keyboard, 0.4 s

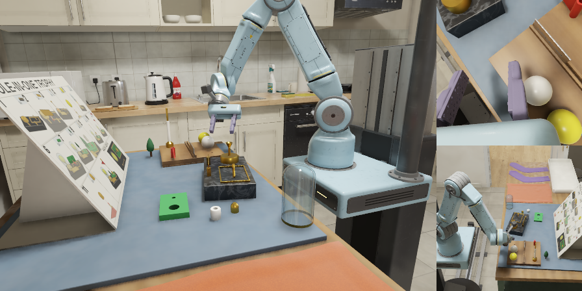R -21 181 838, -18 65 -74, -97 0 23, 52. Base. Camera 279, -1 27 96, 100 4 0

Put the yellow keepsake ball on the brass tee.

> a29 f1 w96 i2 e11 l1
